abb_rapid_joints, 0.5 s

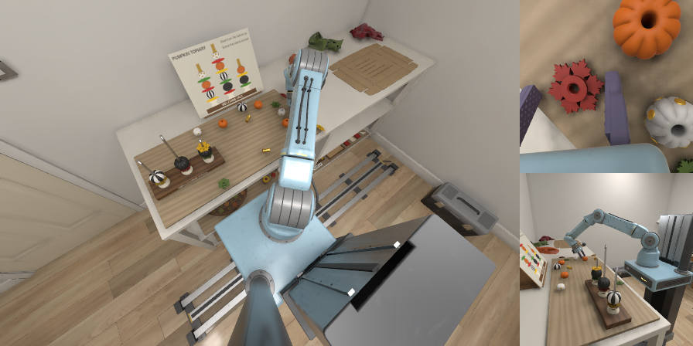R joints 47 66 8 66 -43 98 -35, 449 -390 31, -47 28 -84, 51 86 1, 66. Torso joints 554. Camera -8 147 702, 37 -27 -89, -58 -81 0
MoveAbsJ [46.8,66.0,8.0,65.8,-43.1,98.3,-35.5], vmax, fine, tool0;
g_MoveTo 66.3;
Set_torso [554.3];

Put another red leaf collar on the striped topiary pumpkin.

MoveAbsJ [47.2,66.6,7.8,65.1,-43.2,98.2,-35.9], vmax, fine, tool0;
